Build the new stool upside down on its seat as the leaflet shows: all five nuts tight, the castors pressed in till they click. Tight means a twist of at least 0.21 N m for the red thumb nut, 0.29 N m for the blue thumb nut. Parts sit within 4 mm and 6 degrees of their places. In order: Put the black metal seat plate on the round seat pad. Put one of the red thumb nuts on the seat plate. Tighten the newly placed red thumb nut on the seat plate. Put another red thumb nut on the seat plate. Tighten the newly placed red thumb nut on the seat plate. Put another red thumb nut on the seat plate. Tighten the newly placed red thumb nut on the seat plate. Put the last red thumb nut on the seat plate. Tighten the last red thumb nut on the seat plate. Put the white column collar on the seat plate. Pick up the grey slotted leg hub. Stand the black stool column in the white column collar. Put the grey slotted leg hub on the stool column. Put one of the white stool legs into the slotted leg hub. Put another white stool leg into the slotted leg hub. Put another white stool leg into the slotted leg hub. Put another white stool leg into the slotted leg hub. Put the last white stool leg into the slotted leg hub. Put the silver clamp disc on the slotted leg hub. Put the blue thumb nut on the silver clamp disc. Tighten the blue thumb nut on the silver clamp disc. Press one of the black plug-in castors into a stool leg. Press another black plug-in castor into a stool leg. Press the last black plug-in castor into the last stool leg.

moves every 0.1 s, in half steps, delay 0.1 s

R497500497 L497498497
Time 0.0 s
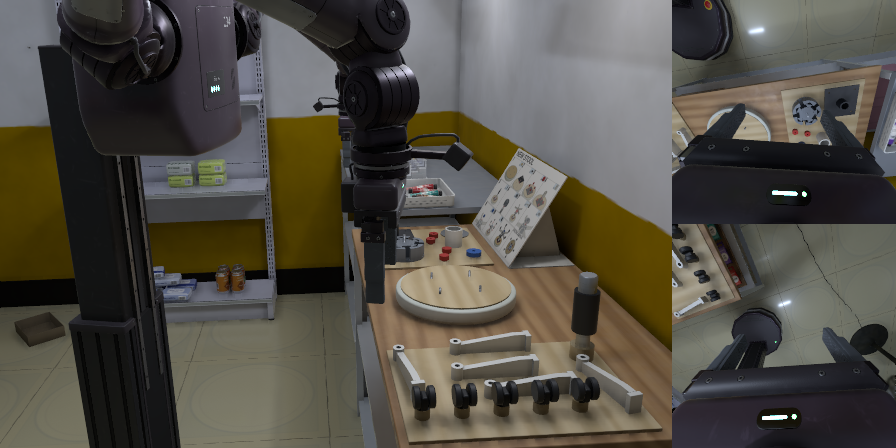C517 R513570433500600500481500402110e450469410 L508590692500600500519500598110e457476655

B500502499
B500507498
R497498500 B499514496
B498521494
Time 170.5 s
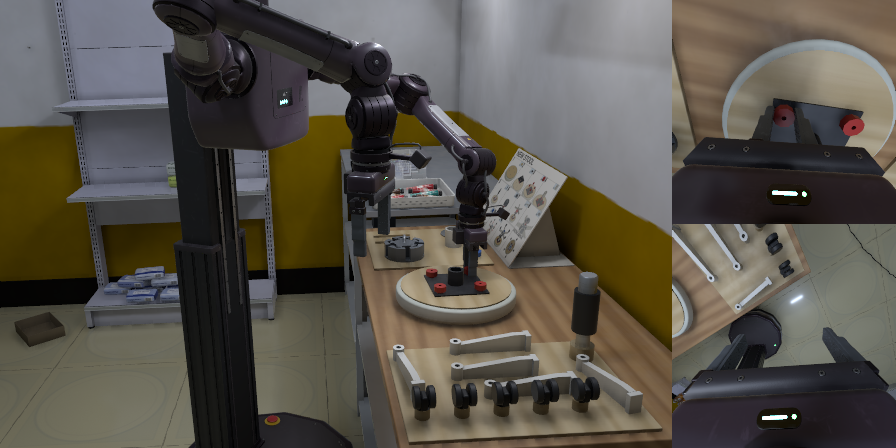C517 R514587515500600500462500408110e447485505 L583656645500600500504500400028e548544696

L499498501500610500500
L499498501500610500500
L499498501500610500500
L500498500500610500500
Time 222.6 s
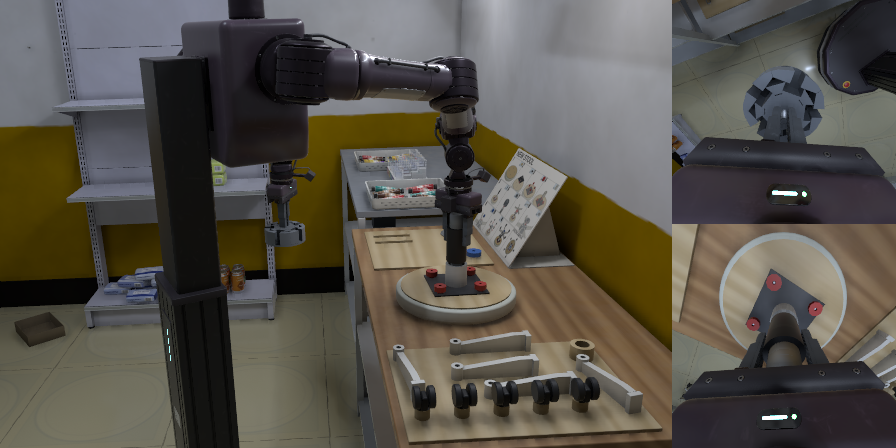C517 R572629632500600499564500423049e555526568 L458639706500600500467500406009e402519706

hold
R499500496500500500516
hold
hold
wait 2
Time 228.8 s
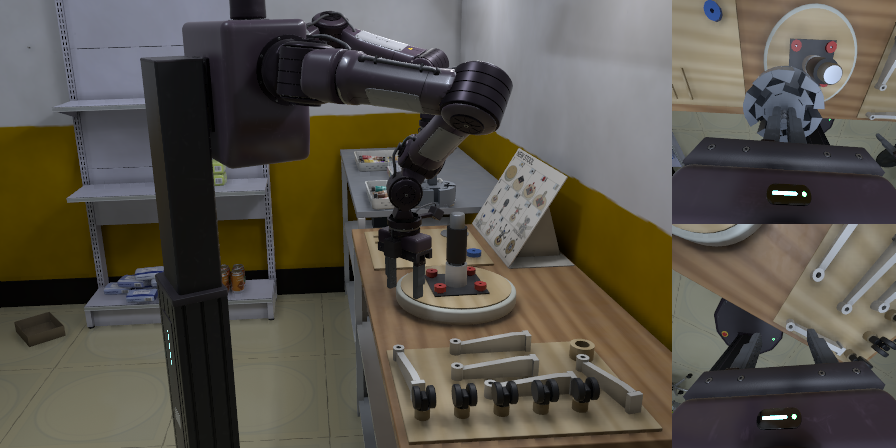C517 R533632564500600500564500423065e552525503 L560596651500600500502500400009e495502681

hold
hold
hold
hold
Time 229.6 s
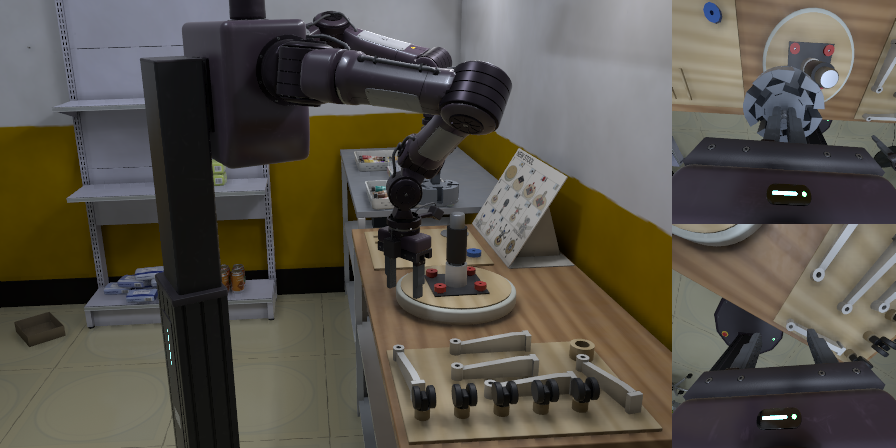C517 R533632565500600500564500423065e552525503 L560596651499600499503499400009e496503680

L496496501
hold
L503496492
L513498473
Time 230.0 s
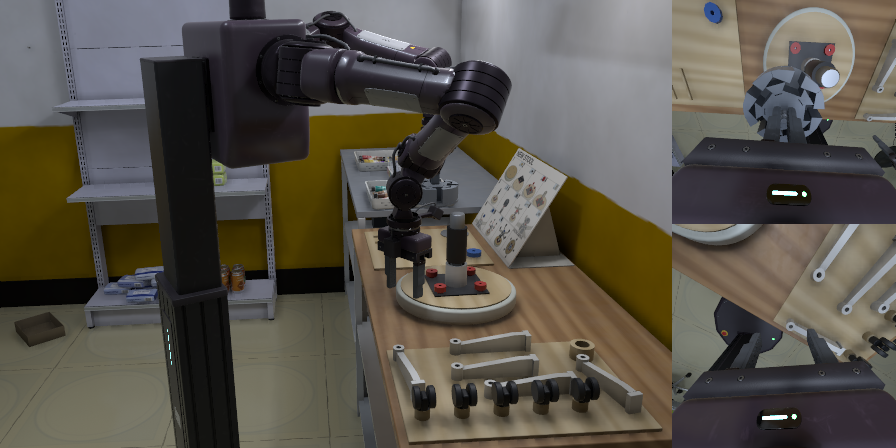C517 R533632564500600500565500424065e552525503 L560596651500600500503500400009e496503680

L522500455
L530500445
L532500442501500499500
L530500445
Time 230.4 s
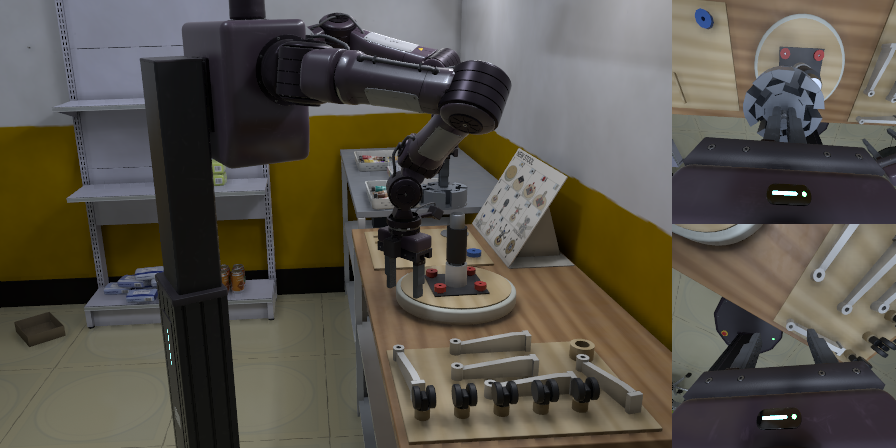C517 R533632565500600500565500424065e552525503 L566596643499600500503500400009e501504672

L522502455
L511508472
L504508487
hold
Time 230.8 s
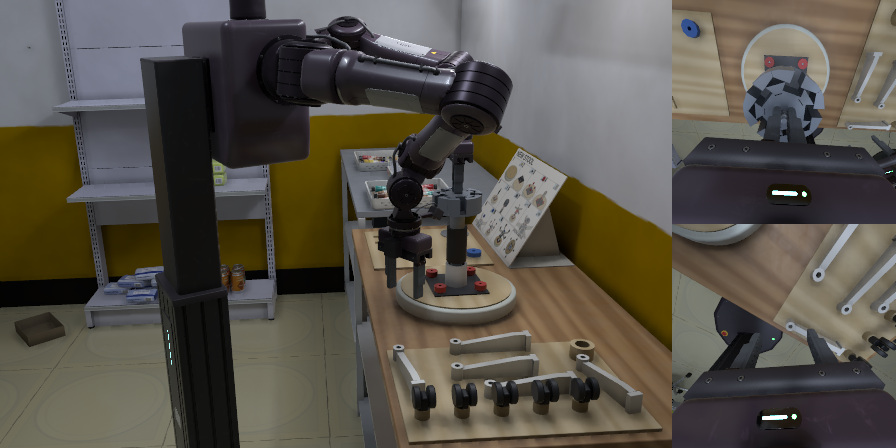C517 R533632564500600500565500424065e552525503 L572598632500600500503500400009e506507661

hold
hold
hold
hold
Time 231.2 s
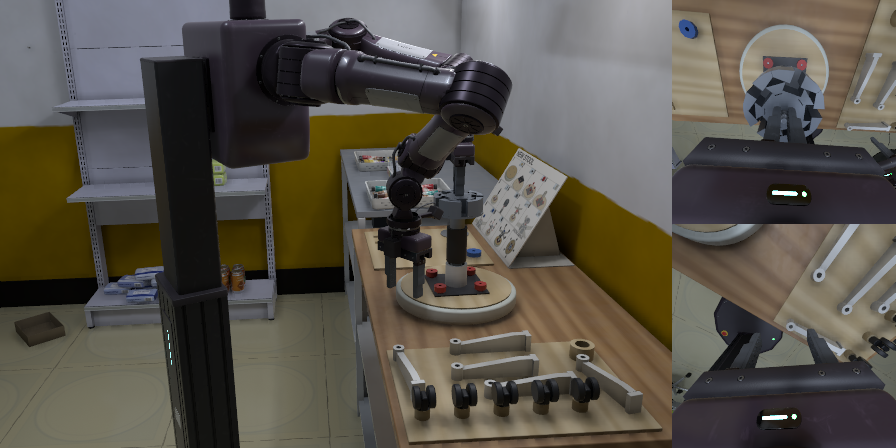C517 R533632565500600500565500424065e552525503 L572598632500600500503500400009e506507660

hold
hold
L493498501
hold
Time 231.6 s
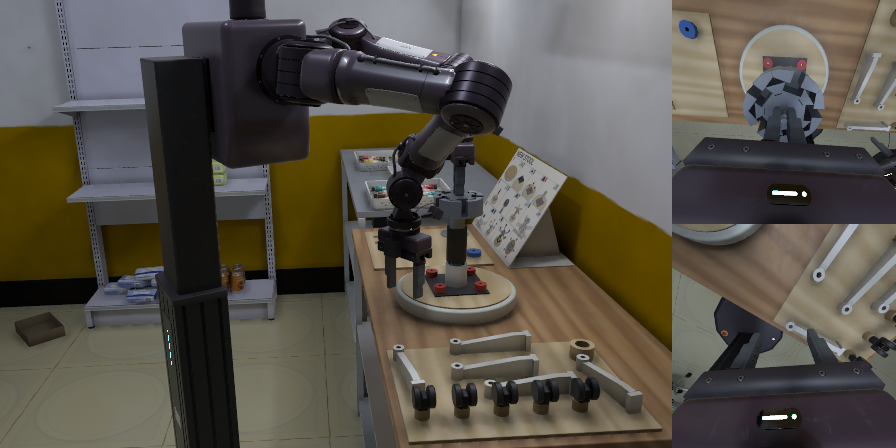C517 R533632564500600500565500424065e552525503 L572598632500600500503500400009e506507660

L496496501
hold
hold
L494500500
L496504501
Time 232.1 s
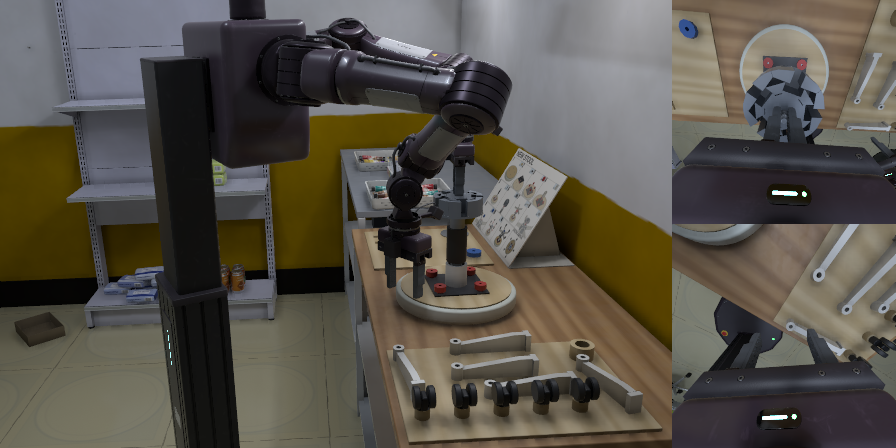C517 R533632564500600500565500424065e552525503 L572598632500600500503500400009e506507660

L496506501
L496506501
L496506499
L497506500
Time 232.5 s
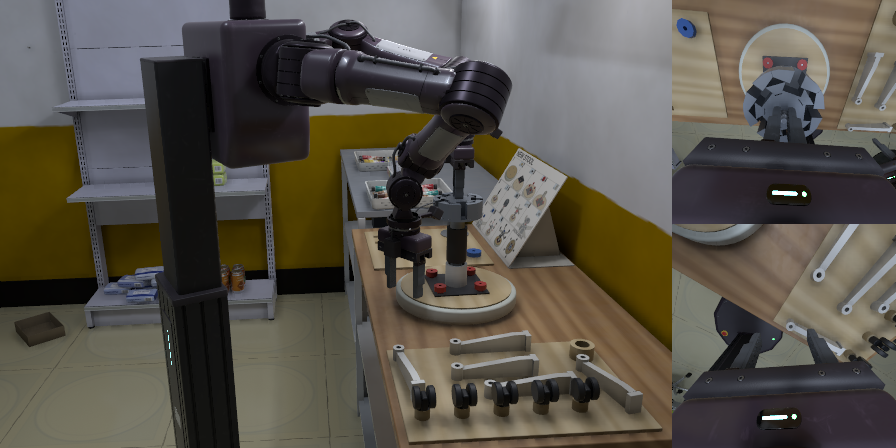C517 R533632564500600500565500424065e552525503 L572600632500600500503500400009e506508660

L496506501
L496508501
L496508501
L496506501
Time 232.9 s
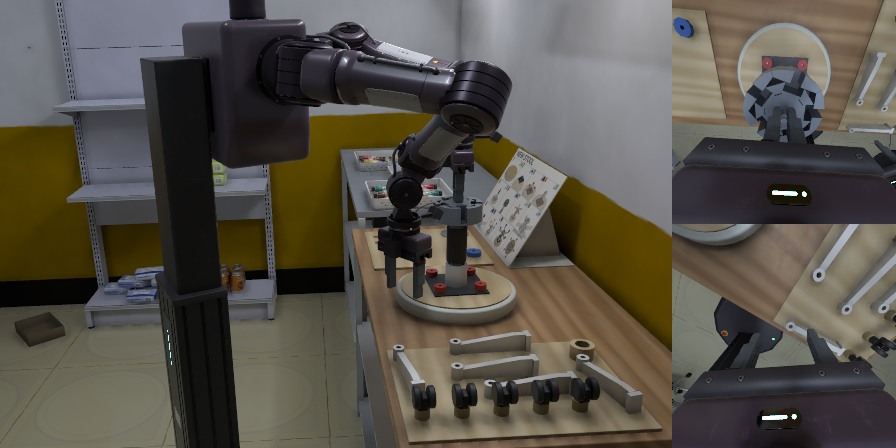C517 R533632564500600500565500424065e552525503 L572603632500600500503500400009e506510660

L496506501
L496506501
L496506501
L496508501
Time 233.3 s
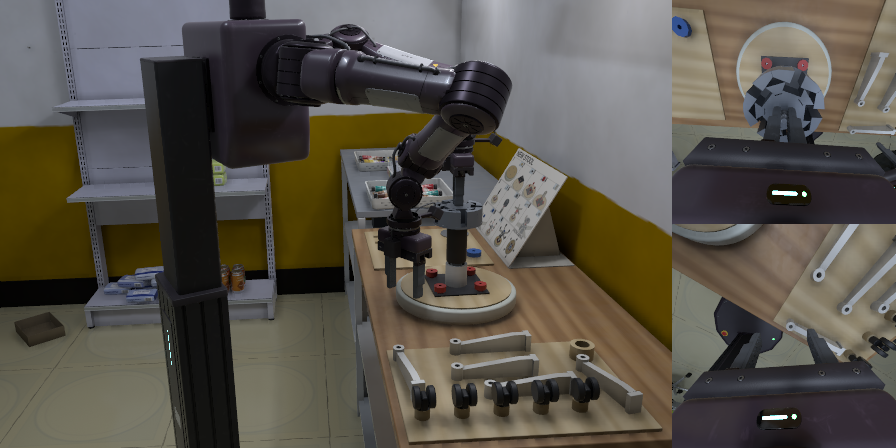C517 R533632564500600500565500424065e552525503 L572605632500600500503500400009e506511660

L496508501
L496506501
L496506501
L496506501
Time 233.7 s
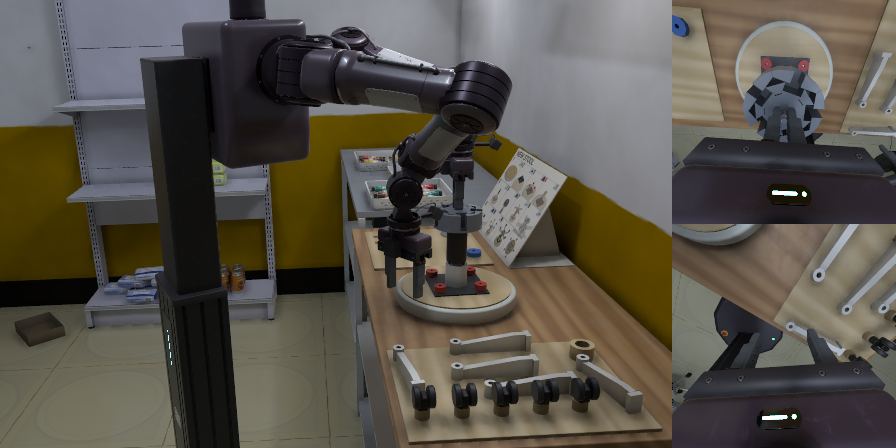C517 R533632564500600500565500424065e552525503 L572607632500600500503500400009e507512659

hold
L496500501
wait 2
L496496501
hold
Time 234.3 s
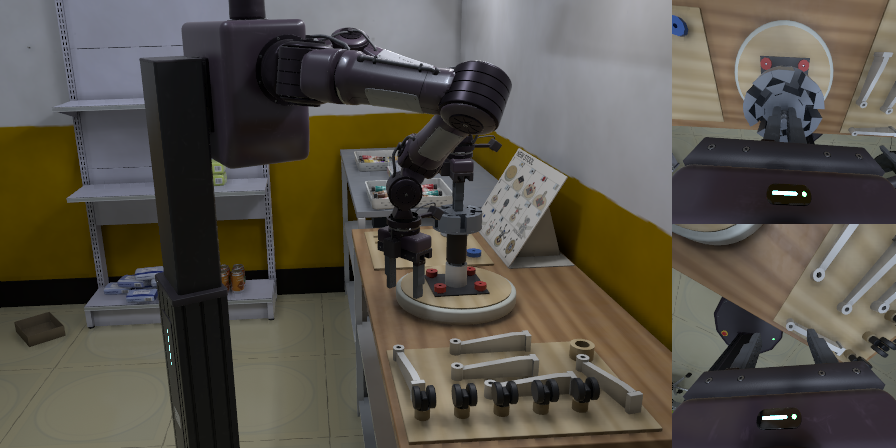C517 R533632564500600500565500424065e552525503 L572608632500600500503500400009e507513659

hold
hold
L496498501500500500516
hold
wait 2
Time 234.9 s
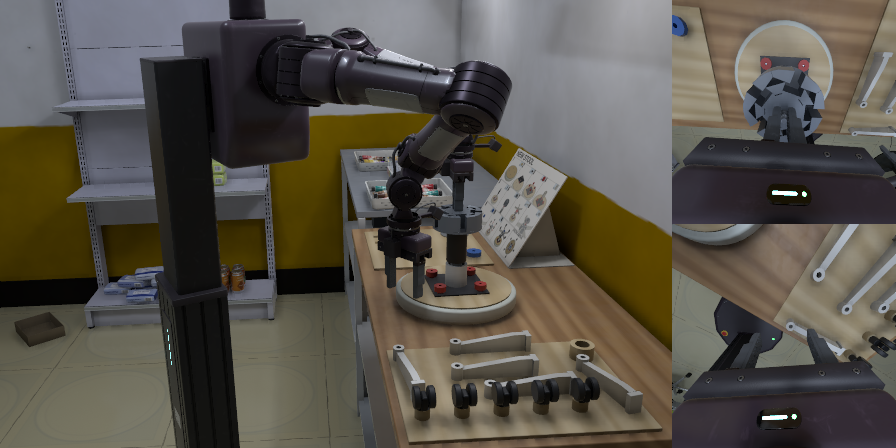C517 R533632564500600500565500424065e552525503 L572608632500600500503500400009e507513659

hold
hold
hold
hold
L497476500
